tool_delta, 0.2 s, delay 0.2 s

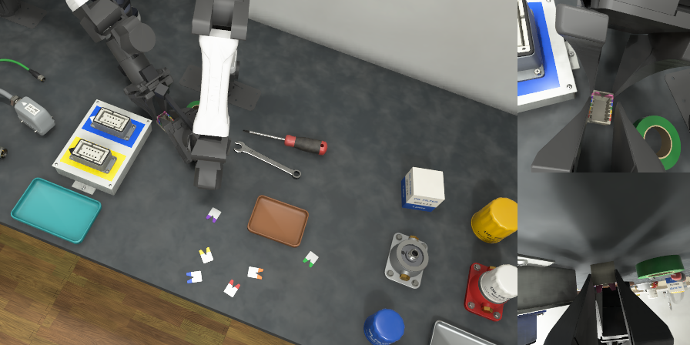R -129 975 651, 53 67 -52, 69 1 72, 26. L -106 955 628, -49 69 54, 72 -3 69, 29. Camera 998, 10 88 46, 99 -11 0

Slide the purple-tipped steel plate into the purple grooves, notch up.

R500500500500500500490 L448472440502467494500
